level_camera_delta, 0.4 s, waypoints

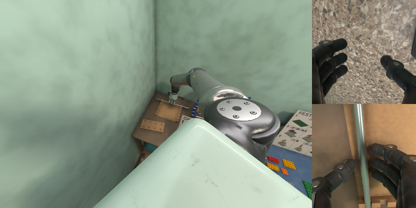R 162 812 653, -1 100 0, -37 -1 -93, 21, tips 0 -20 145, 23 18 147, 0 18 147, -23 18 146. L -76 1091 -469, 2 91 -41, 25 39 89, 50, tips 0 34 145, 23 -33 147, 0 -33 147, -23 -33 147. Base. Head -41 52. Camera 1615, 0 78 62, 100 0 0

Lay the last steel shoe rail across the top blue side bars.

R500500500500500500489t500505500i500494500m500494500r500495500 L500500500500500500501t500500500i500500500m500500500r500500500 B500500500 E500500
